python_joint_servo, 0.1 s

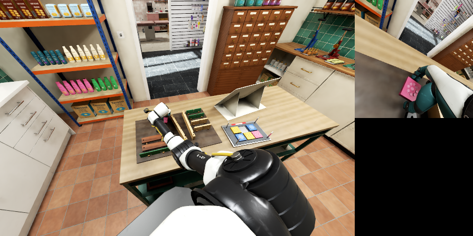R joints 34 9 57 -16 -61 42, 603 -378 25, 0 1 -100, 75 -66 -1, 65, tips 15 7 124, 24 87 125, 7 87 125, -10 41 66, -21 39 59. Torso joints 429. Base. Head -40 46. Camera 56 -56 693, 53 -45 -72, -64 -77 0
arm.servo_j([0.588, 0.157, 0.988, -0.281, -1.071, 0.735])
arm.gripper.move(0.065)
arm.move_thumb(0.015, 0.007, 0.124)
arm.move_index(0.024, 0.087, 0.125)
arm.move_middle(0.007, 0.087, 0.125)
arm.move_ring(-0.010, 0.041, 0.066)
arm.move_little(-0.021, 0.039, 0.059)
torso.move(0.429)
base.move(0.000, 0.000, 0.000)
head.move(-0.698, 0.799)

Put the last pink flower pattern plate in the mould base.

arm.servo_j([0.586, 0.156, 0.992, -0.282, -1.071, 0.737])
arm.gripper.move(0.062)
arm.move_thumb(0.016, 0.010, 0.124)
arm.move_index(0.024, 0.084, 0.125)
arm.move_middle(0.007, 0.084, 0.125)
arm.move_little(-0.021, 0.040, 0.060)
